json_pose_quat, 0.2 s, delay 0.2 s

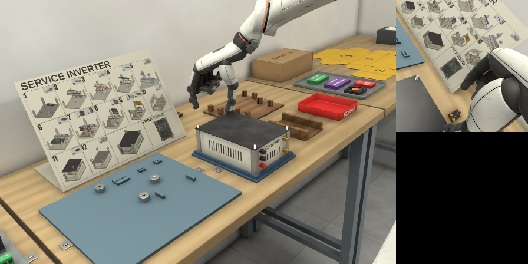R 727 -69 107, 9 4 -100, 91 40 10, 53, tips 23 13 177, 21 113 178, 9 62 105, -14 57 94, -30 55 85. Base. Camera 59 753 512, 60 -68 -42, -77 -64 -7
{"arm": {"position": [0.727, -0.069, 0.107], "rotation": [0.027, 0.546, 0.836, 0.042], "gripper": 0.053, "thumb": [0.023, 0.013, 0.177], "index": [0.021, 0.113, 0.178], "middle": [0.009, 0.062, 0.105], "ring": [-0.014, 0.057, 0.094], "little": [-0.030, 0.055, 0.085]}, "base": [0.000, 0.000, 0.000]}

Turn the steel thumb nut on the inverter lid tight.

{"arm": {"position": [0.745, -0.099, 0.107], "rotation": [0.028, 0.545, 0.837, 0.044], "gripper": 0.046, "thumb": [0.022, 0.021, 0.176], "ring": [-0.014, 0.058, 0.093]}}
